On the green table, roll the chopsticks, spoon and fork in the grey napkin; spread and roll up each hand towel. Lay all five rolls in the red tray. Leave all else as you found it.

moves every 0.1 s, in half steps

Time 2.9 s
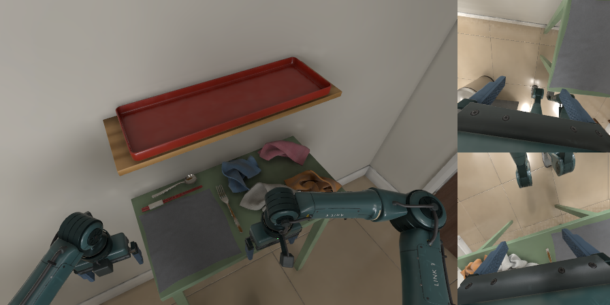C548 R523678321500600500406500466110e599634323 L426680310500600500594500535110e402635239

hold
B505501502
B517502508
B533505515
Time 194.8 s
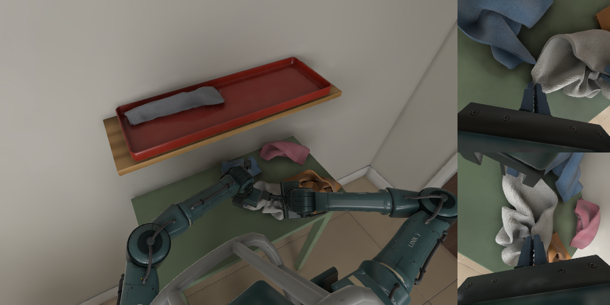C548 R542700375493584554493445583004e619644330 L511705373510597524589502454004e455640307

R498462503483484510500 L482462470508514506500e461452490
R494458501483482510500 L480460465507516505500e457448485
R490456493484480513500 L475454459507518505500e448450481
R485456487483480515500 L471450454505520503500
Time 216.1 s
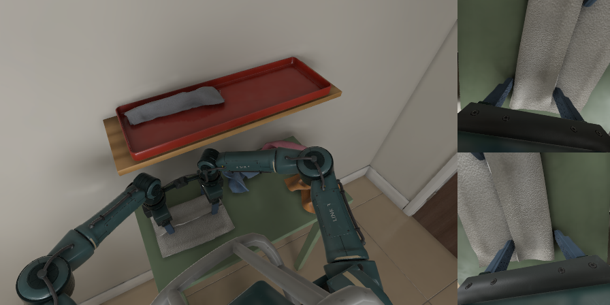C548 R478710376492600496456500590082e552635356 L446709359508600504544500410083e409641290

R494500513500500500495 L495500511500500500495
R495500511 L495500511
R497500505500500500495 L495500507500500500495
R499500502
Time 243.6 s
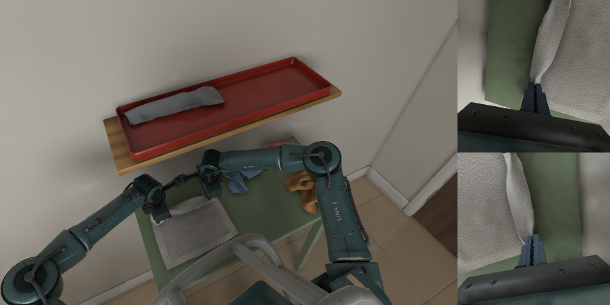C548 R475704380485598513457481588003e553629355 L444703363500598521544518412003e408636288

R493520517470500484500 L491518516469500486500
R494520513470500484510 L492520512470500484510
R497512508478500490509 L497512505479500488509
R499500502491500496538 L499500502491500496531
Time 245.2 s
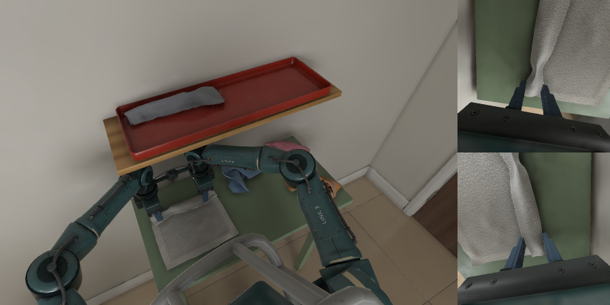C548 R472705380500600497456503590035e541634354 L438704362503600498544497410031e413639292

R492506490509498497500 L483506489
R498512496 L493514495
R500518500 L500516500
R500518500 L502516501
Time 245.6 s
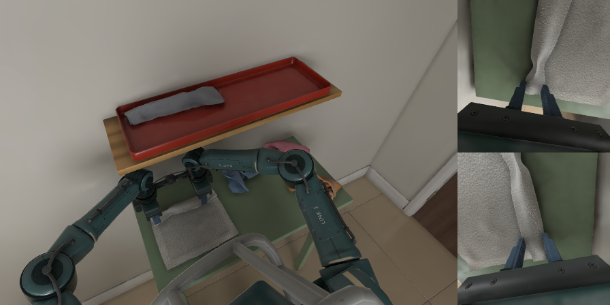C548 R471708379501600499456501590035e540634353 L436707361501600499544499410031e411639291

R500516500 L502516501
R500514500 L500516500
R500510500
hold
L500506500
hold
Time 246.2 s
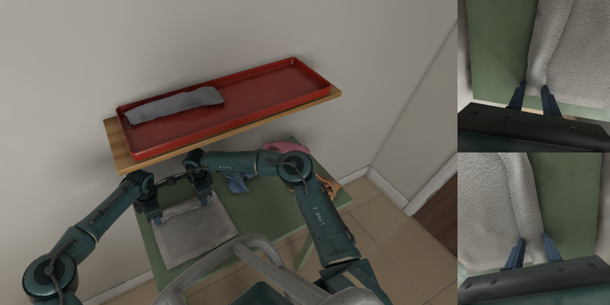C548 R471710379501600500456501590035e539635353 L436709361501600500544499410031e411640291

R500506500500500500494 L500506500500500500494
Le502496501
R500506500500500500494 L500506500500500500494
R501506503500500500494 L500506500499500502494
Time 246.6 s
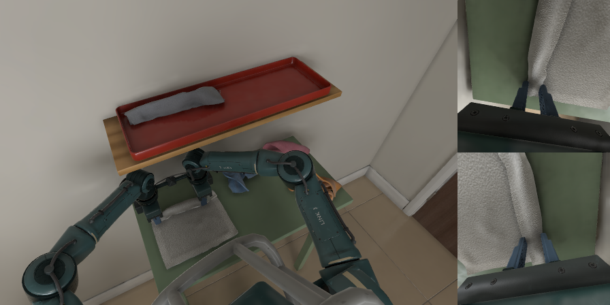C548 R471710379501600500456501590025e539635353 L436709361501600500544499410020e411640291

L500506500500500500494
R502506501500500500494 L499506502500500500494
L497506501500500500494
R501506503500500500494 L498506499500500500495
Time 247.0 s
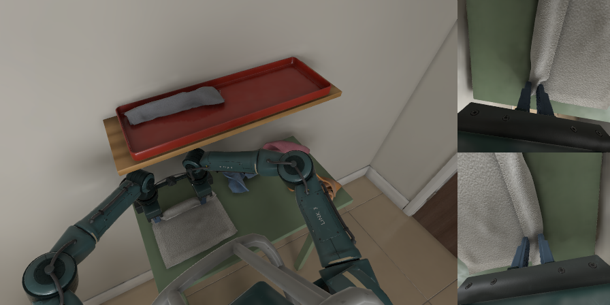C548 R471710379500600500456500590015e540635353 L436709361501600500544500410010e411640291

L498506499500500500496
R500506500500500500495
L500506500499500502497
R502506501498502499497
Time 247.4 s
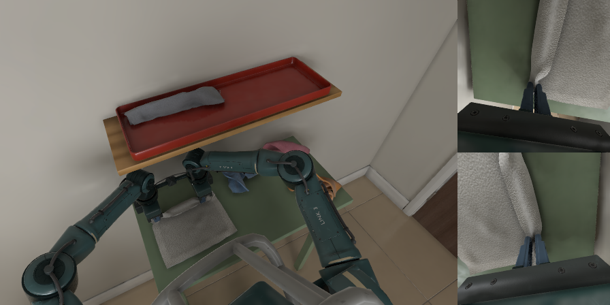C548 R471709379500600500456500590005e540635353 L436709361500600500544500410005e411640291

hold
hold
hold
R501506498500500500497
hold
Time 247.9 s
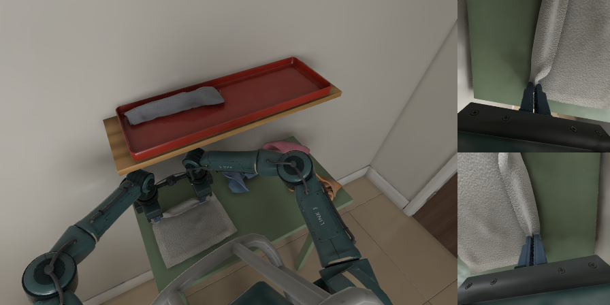C548 R471709379500600499456501590004e540635353 L436709361500600500544500410005e411640291

hold
R502502501506500502504 L500502500506500502500
R501496503514500505500 L500496500513500506500
R499492502519500508500e518470498 L499492502516500509500
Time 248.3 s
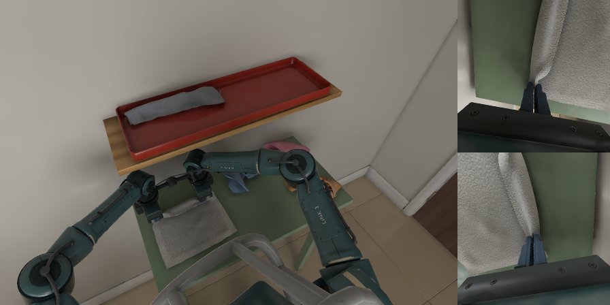C548 R471709379498600504456495590004e541633354 L436708361498600505544505410004e410638290

R499488502519500511500 L498490503518500510500
R499488504524500511500 L498488503524500511500
R499488504527500514500 L498488503529500515500
R498486503530500516500 L498486503531500514500e487468479
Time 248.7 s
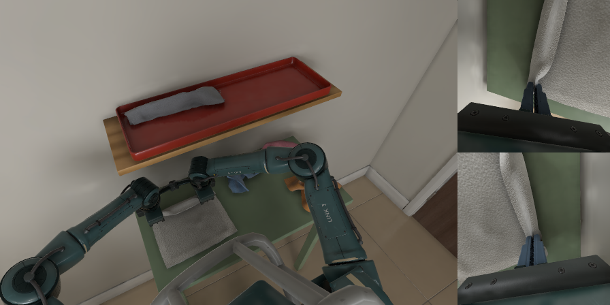C548 R471707380491598519457479588004e546627353 L436706362491598519543521412004e406634286

R498486503530500516500 L498486503531500514500
R499490502531500514500e513478495 L499488504530500516500
R499492502531500514500e517494500 L499492502530500516500
R499494502530500516500e518508505 L500494500530500516500
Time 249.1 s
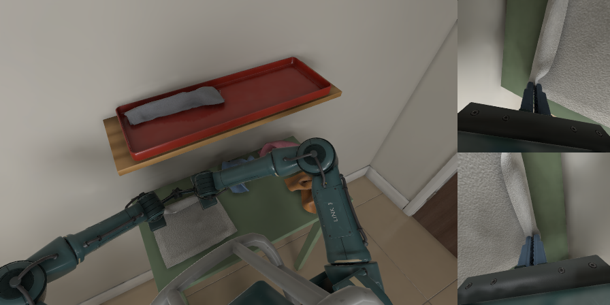C548 R471704380481589541460455580003e550622352 L436704362480589540539545420004e405628283

R500494500530500516500e516518509 L500496500530500516500
R500498500531500514500 L502496501530500516500
R500500500531500514500 L501500498530500516500
R501500498531500514500 L501502498531500514500
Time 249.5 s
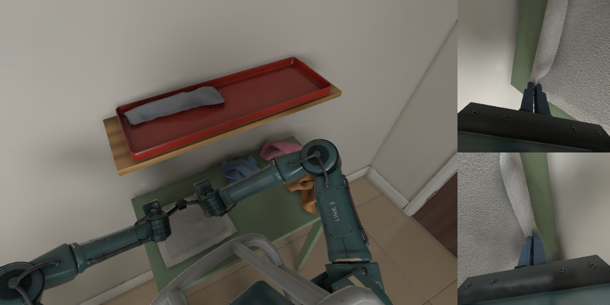C548 R471704380470573562467432565003e552625353 L436703362469573561532568434004e404628282

R502500497529500515500 L501502498530500513500
R502504494519500511500 L503504495519500508500
R503508492 L506506492
R504510491 L504510491
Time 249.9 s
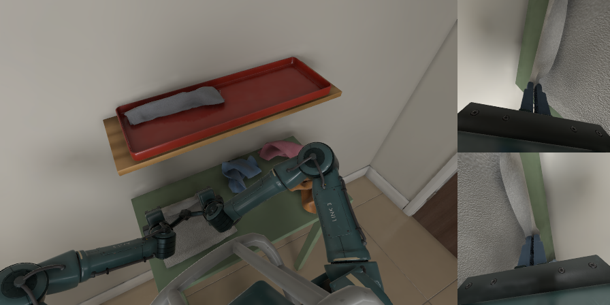C548 R471705379465561571473421555003e552629354 L436704361465562571528579445004e403632283

R504510491 L504512491
R502508494
L501502498
hold
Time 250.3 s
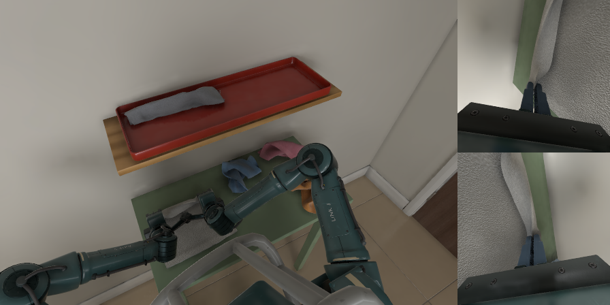C548 R472706377465561571473421555003e551630355 L437705359465562571528579445004e403633283

hold
R505502493502500501500 L505502493503500502500
R507504486503500502500 L507504486
R509504484 L509504484503500502500e503496502
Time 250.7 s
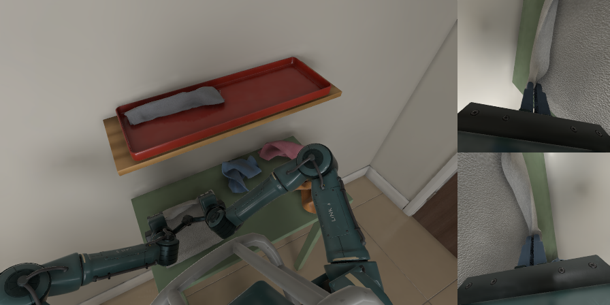C548 R473706376465560572473420554003e552630355 L438706358465560571527580446004e403633283

R509502484502500501500 L506502485e503496502
R507500486 L507500486
R507502486 L507500486502500501500
R507502486502500501500 L509502484
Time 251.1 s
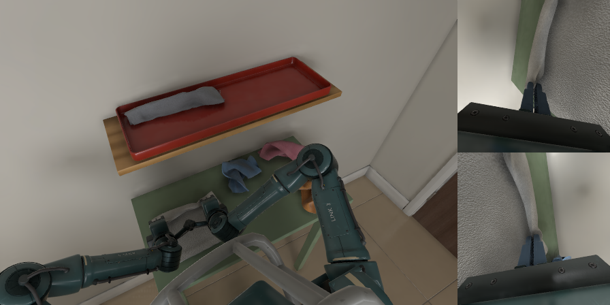C548 R474707373465559572474420553003e552631355 L439706355464559572527580447004e404633283

R507500486 L507502486502500501500
R504500491 L504500491
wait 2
R500500500
hold
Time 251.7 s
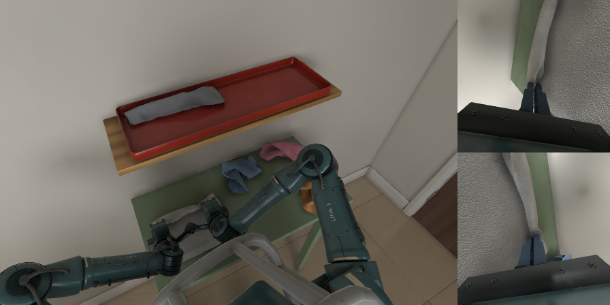C548 R475707371464559573474419553003e552631355 L440706353464559572526581447004e404633283

R501500498498500499510 L500500500498500499510
R502500497495500497500 L501500498495500497509
R502498494493500495500 L503498495493500495500
R504498491492500497500e501486496 L505498489492500497500
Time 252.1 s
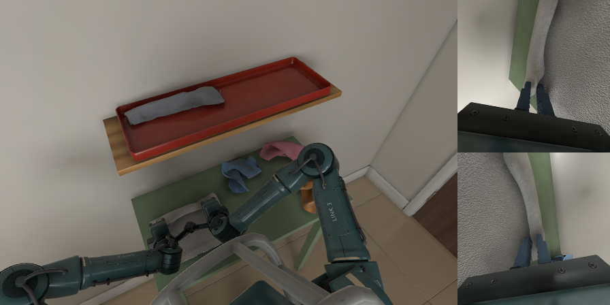C548 R475706370466562570472422556013e552630355 L441706352466562570528578444013e403632283

R507500486491500496500 L507500486492500497500
R509500484491500496500 L507500486491500496500
R507498486486500493503 L509498484486500493503
R509494484477500487500 L508494481476500489500
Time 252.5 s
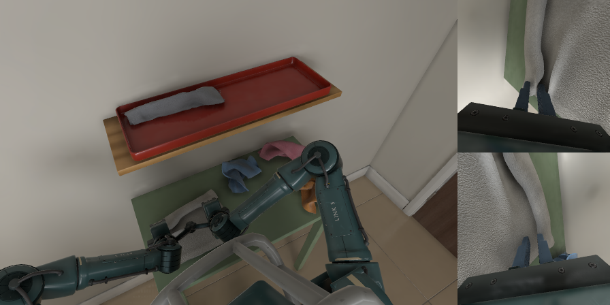C548 R477706367469570564469429563016e554627354 L442706348468570564531571437016e403631282

R507490486471500485514 L506490485471500485514
R505488493471500485500 L505488493470500484500e497474486
R501488498471500485500 L500488500471500485500e502474489
R500486500471500485500 L499486502471500485500e503480492
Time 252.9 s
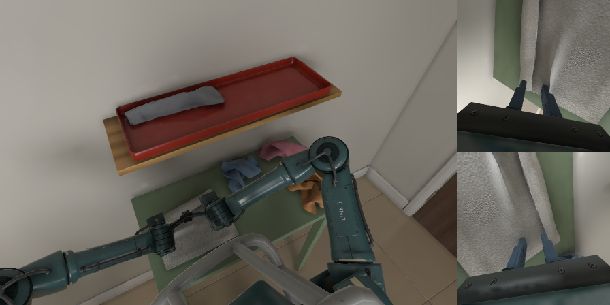C548 R478704365476584549463445575030e556622352 L443704347476584549537555425030e402625279

R499486502470500487500 L500486500471500485500e501492496
R499486502472500488500 L500486500473500486500
R498490506473500486530 L497490505473500486530
R494494513476500486500 L493492514475500487500
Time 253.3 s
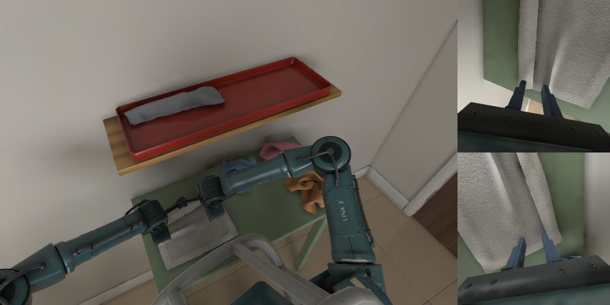C548 R478701366486595529458468585037e557622352 L442700348486595528542531415036e402625278

R489496519475500487500 L490496522476500489500
R489496524476500489500 L487498523476500489500
R489498524476500489500 L488498521476500489500
R490498522476500489500 L488498521476500489500
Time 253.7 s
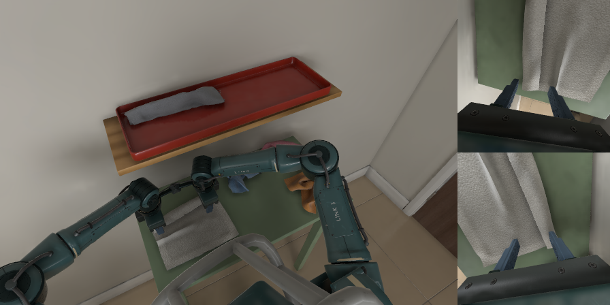C548 R475700371495599511456488589060e551626353 L440699353495599511544512411060e405629283

R492496519482500490500 L492498519482500490500
hold
hold
hold
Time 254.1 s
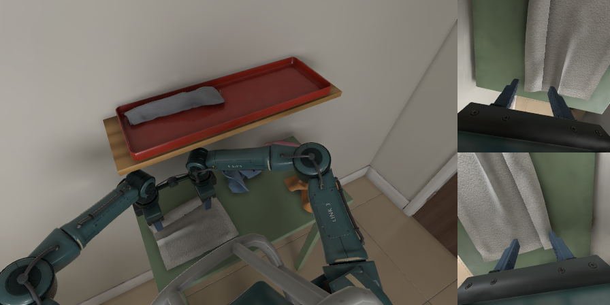C548 R474700373498600505456495590060e548628354 L439699354498600505544505410060e407631286

hold
R525500474497500501480 L518498474497500501480
R549498446494500498500 L539496447494500498500e491480484
R557498437492500497500 L548496436493500495500e490480483
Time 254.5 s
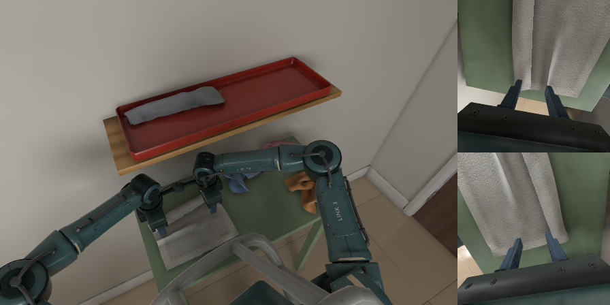C548 R481699365499600502456497590043e553627354 L445699347499600502544503410042e406629284

R552502439493500495484 L546502437493500495484e490488486
R546508440e539484495 L540510438e489492485
R541512441e532486495 L536514440e489492485
R532518447e524492497 L528518444
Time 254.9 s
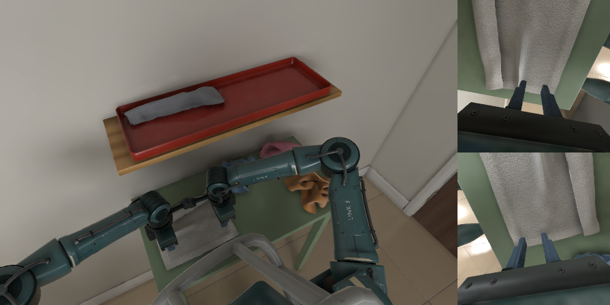C548 R490701354500600501456500590031e562624353 L452700335500600500544500410031e403627281

R523522453 L524522451
R518526464 L519526462
R513526475 L515526474
R506518487 L506518487
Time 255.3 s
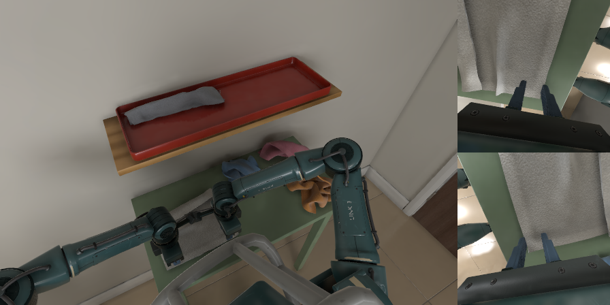C548 R494706346500600500456500590031e564624353 L456706327500600500544500410031e402628280

hold
L500500500
R500500500
hold
R500506500 L500504500
R500510500 L500510500
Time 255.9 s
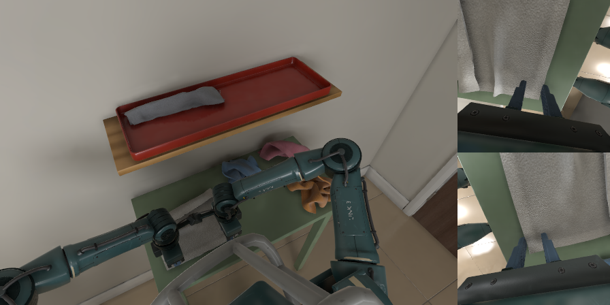C548 R494708345501600500456500590031e564625353 L457707326500600500544500410031e402628280

R500512500 L500514500
R499512502 L500512500
R499512502 L501512498
R500512500 L501512498
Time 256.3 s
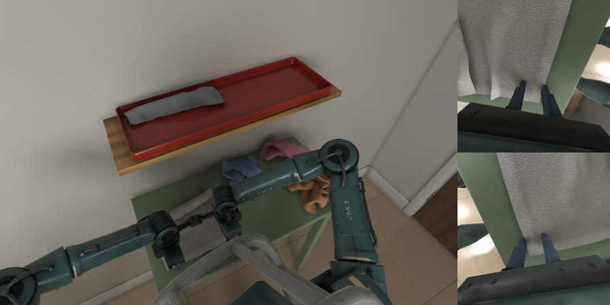C548 R494710346501600500456500590031e563626354 L457710326500600500544500410031e402630280

R500508500
hold
R500506500497500501495 L500506500498500499495
hold
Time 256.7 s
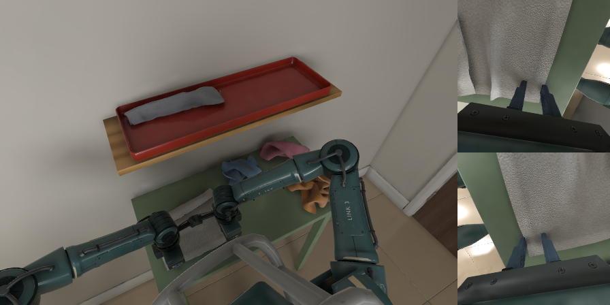C548 R494710346500600500456500590031e563626354 L457710326500600500544500410029e402630280

R500506500498500499495 L501506498500500500495
R501506498498500499495 L499506497500500500495
L499506497497500501495
R501506498500500500495 L498506499497500501495
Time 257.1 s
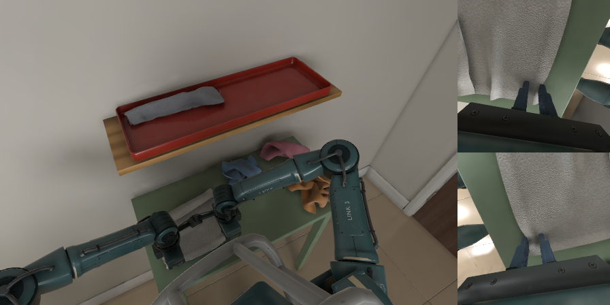C548 R494710346500600500456500590018e564627354 L457710327500600500544500410018e402630280

L498506499498500499495
R501506498499500497495 L499506497500500500495
L499506497499500502495
R502508501500500500496 L499506497497502501496
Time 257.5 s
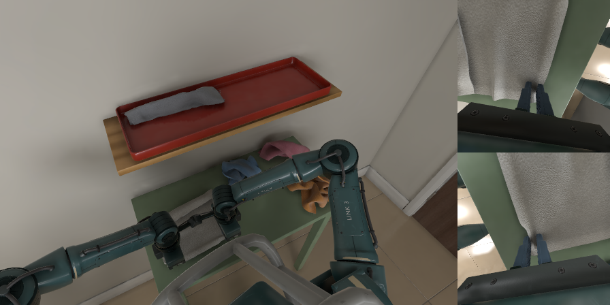C548 R494710346501600500456500590009e563626354 L457710326500600501544501410010e402630280

L500506500498500499497
R503506499498500499497 L500506500498500499497
hold
L498506499499500502497
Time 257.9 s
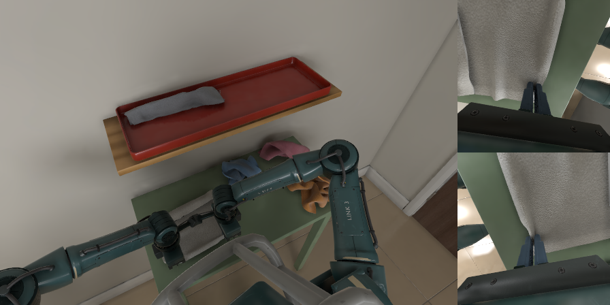C548 R494710346500600500456500590005e563627354 L457710326501600500544500410004e402630280

hold
R503506499500500500497
L498506499
hold
R503506499499500497504 L498506499498500499504
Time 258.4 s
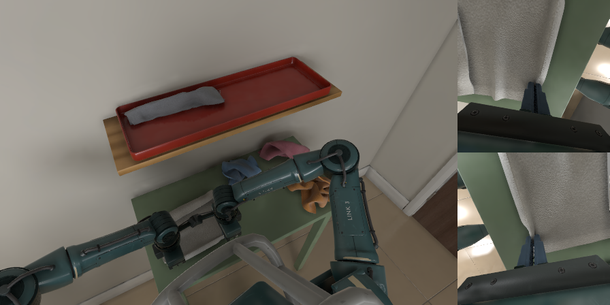C548 R494710346500600500456500590004e564627354 L457710326500600500544500410003e402630281

hold
hold
hold
hold
R507500490500500500500 L502498489
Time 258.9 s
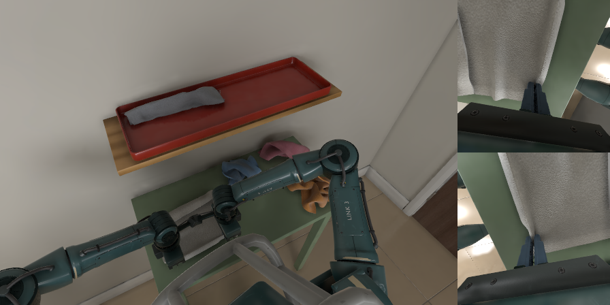C548 R494710346500600500456500590005e563626354 L457710326501600500544500410003e402630280

R512492479 L508492481e502486497
R514488473502500501500 L513490475502500501500
R515488471 L515490471503500502500
R516494470502500501500 L514492469
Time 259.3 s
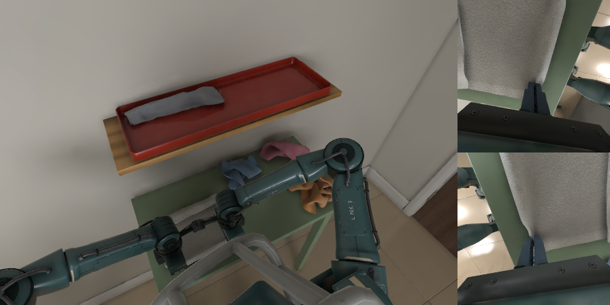C548 R496708340500600501456499590005e566624353 L459708321500600501544501410003e402627279

R517496468502500501500 L514494469502500501500
R517494468504500501500 L516494470502500501500
R515488471e503480492 L515488471502500501500
R509480480 L510480478
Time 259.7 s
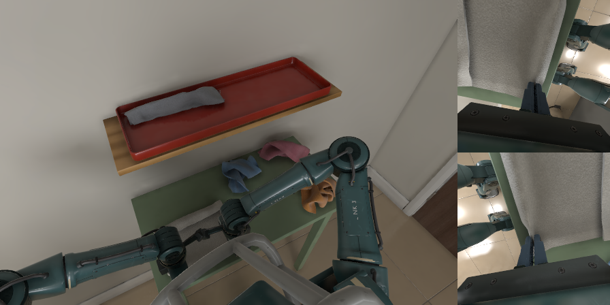C548 R500707334499600503456496590005e567622352 L462706315499600503545503411003e402625278

R505476489 L505476489
R500472500498500499500 L499472502
R494472513497500498500 L494470513497500498500
R487474525496500499500 L487474523e502490494
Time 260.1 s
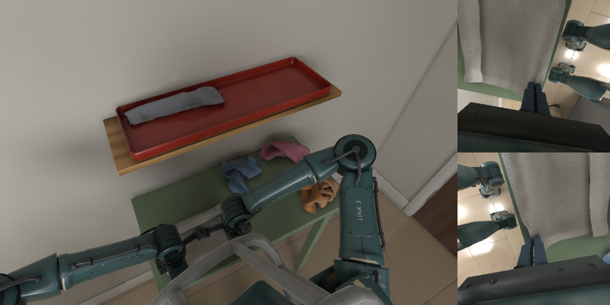C548 R500701334500600502456498590005e569619351 L462700315500600502545502410003e401623276

R485480533496500499500 L483480532496500499500
R484484538497500498500 L481486538496502499500
R482490541 L479492541
R477496545498500499500 L476498542498500499500
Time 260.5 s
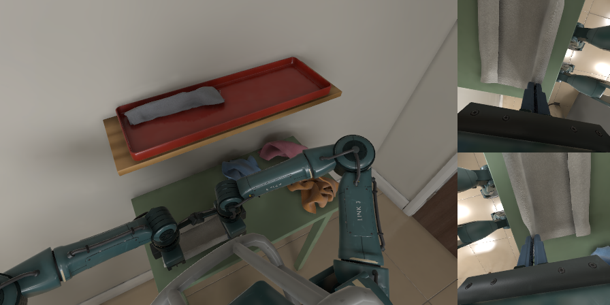C548 R496697341501600499456501590005e568620351 L459697322501600499544499410003e402623277

R477500547 L477500545
R477502547498500499500 L476500546497500501500
R478500546498500499500e479504503 L476500546497500501500e510506517
R478500546 L476502546498500499500e511506515
